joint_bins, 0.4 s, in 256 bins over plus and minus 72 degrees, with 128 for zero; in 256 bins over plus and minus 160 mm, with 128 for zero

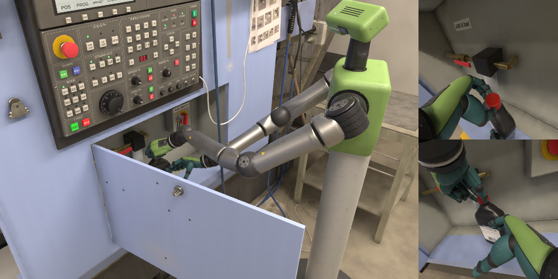R joints 49 -9 -77 38 -29 -31 152, 700 164 137, 44 68 -58, 87 -47 11, 96, tips 15 -12 123, 21 106 124, 4 105 126, -13 107 122, -28 104 102. L joints 53 14 -46 55 11 -50 77, 795 149 221, 34 -31 -89, -84 -53 -14, 29, tips 16 -26 124, 24 -73 126, 6 -68 125, -10 -43 56, -22 -41 51. Camera 99 1254 1069, 32 -80 -51, -93 -36 -1

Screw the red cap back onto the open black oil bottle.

128 128 128 128 128 128 128 255 128 128 128 128 128 128 127 129 128 128 128 128 128 128 128 128 120 130 126 107 111 154 38 127 129 128 128 128 128 128 128 128 128 128 128 128 128 128
